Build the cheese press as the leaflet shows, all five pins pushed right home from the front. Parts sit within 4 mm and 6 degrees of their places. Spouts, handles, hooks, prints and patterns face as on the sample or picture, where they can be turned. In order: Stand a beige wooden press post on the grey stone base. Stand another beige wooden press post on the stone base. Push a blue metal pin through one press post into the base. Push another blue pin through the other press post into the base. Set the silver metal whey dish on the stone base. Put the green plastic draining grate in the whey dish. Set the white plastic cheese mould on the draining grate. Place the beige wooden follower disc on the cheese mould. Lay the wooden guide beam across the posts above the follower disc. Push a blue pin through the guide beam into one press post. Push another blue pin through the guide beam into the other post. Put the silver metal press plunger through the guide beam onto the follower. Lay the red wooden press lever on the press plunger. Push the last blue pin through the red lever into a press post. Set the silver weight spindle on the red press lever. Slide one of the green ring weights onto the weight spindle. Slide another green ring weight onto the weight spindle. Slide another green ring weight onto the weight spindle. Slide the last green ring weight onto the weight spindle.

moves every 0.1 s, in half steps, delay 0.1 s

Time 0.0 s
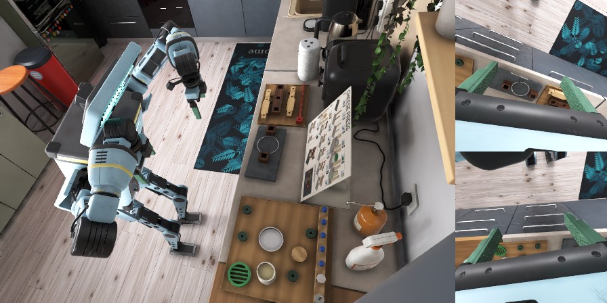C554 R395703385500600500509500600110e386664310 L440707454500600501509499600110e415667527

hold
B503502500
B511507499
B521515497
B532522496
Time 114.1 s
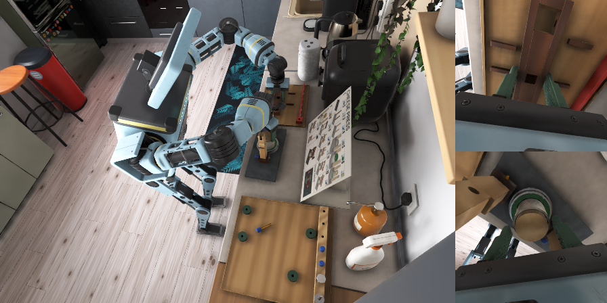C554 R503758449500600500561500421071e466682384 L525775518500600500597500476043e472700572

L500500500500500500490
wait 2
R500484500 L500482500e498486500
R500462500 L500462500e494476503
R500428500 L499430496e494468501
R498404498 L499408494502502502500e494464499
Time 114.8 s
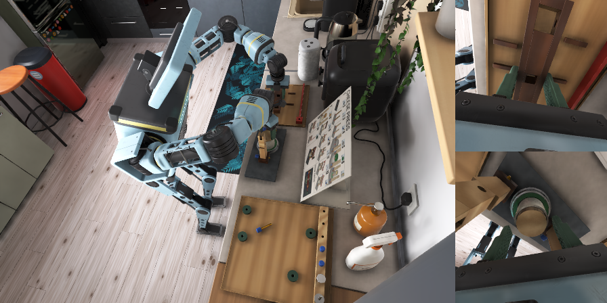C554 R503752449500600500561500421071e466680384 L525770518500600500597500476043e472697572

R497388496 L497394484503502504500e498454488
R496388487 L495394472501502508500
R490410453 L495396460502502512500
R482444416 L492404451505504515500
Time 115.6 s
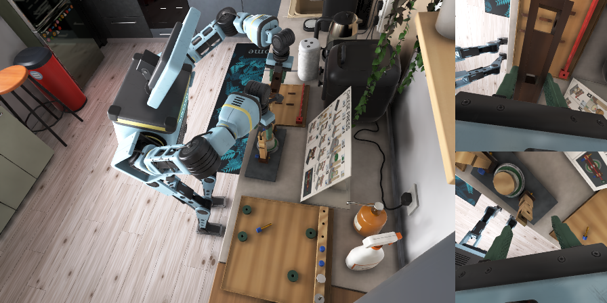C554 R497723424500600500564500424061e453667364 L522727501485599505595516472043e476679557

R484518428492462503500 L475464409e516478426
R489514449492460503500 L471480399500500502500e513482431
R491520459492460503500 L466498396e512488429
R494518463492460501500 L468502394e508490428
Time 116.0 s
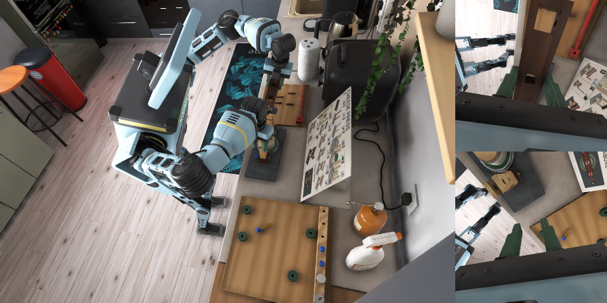C554 R494727410500600495584498445034e447671352 L516720481481598507593521471043e480674541

R491520461492460501500 L468504396e509498423
R493516461494458501500 L468500394e505498420
R492518463494458503500 L467502398e501498419
R492520463494460503500e486512478 L470504406e497502423
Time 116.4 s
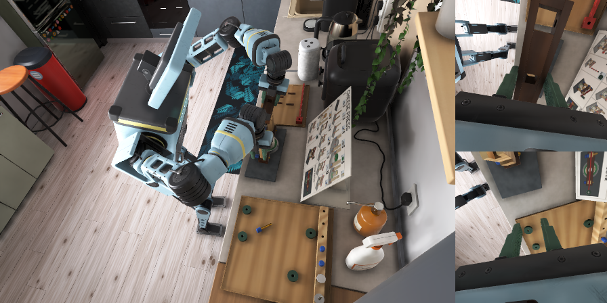C554 R493731401501600490596496473034e444674346 L509721458480598507593521471043e481673524

R494516463494460501500 L479508437498500500500
R494516463494458499500 L491516471
R494524463492458501500 L499516492
R496520464492460499500
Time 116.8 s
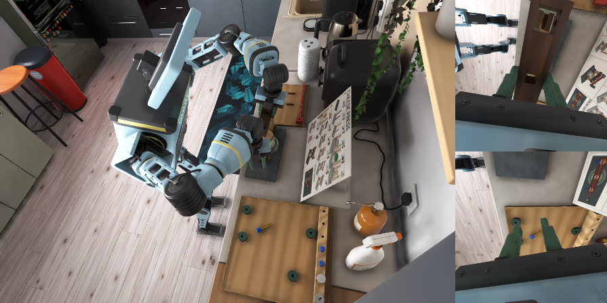C554 R491735393504599486600496504034e441677341 L505723446480598506593521471043e481674513

R494520463494460499500
R491522461494458499500
R493522461494458499500
R496522462494460499500
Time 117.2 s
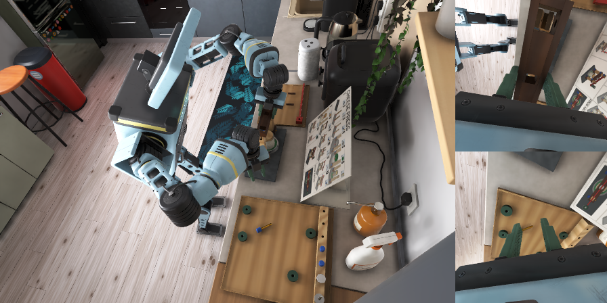C554 R490739386509598484595496531034e436681335 L505723446480598506593521471043e481674513

R496524464496460499500e469518473
R494524464495458497500e465516473
R494524463495458497500
R494524464495460497500
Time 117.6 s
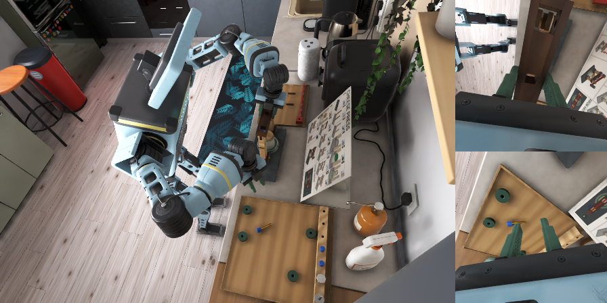C554 R489745377517597484578496562034e429685329 L505724446480598506593521471043e481674513

R494524464495460497500
R494528464495460497500
R494528464497458494500
R494526464497458494500
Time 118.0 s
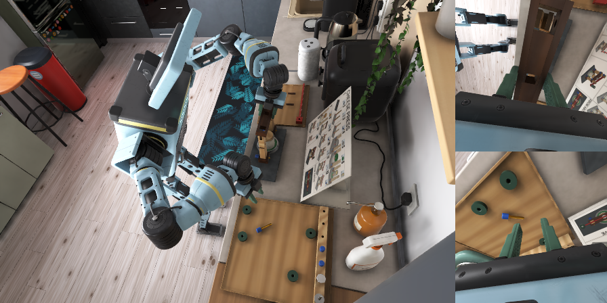C554 R488750369524596488556497583034e420691323 L505723446480598506593521471043e481674513

R492528465497460494500
R494528466497460494500
R494528466497458494500
R494528466497458494500
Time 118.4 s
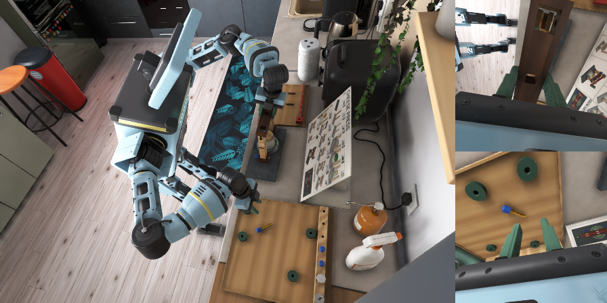C554 R487756362531595495528496596034e410698318 L505723446480598506593521471043e481674513

R492528465497458494500
R492528465497460494500
R492530467497460494500
R493528469497460494500
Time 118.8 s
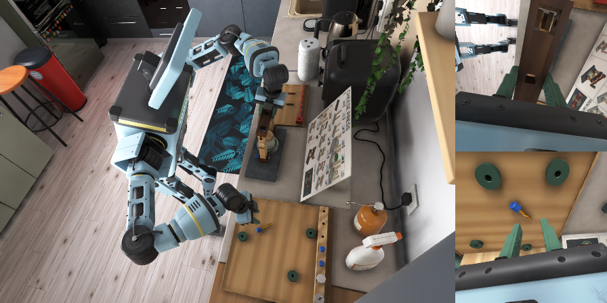C554 R486762354536593503497498600034e399703315 L505723446480598506593521471043e481674513

R494522475497468496500
R497514482497478496500
R499506492
R499502496
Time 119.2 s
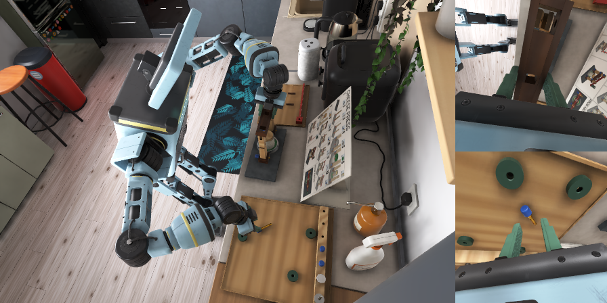C554 R485767349538592509476500597034e393706314 L505723446480598506593521471043e481674513

R500500500500500500500
hold
L500500500
L500504500
L498508502
L498510502500502500500
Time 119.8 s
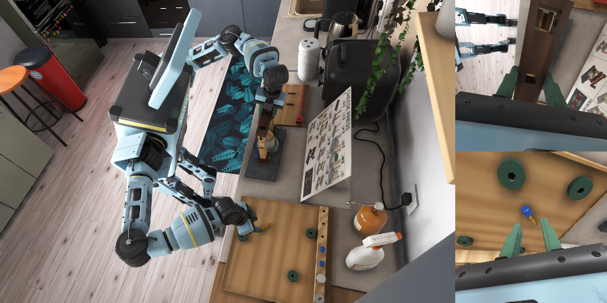C554 R485767349538592509476500597034e393706314 L505724446480598506593521471043e481675513

L500510502
L500506500
L500502500
hold
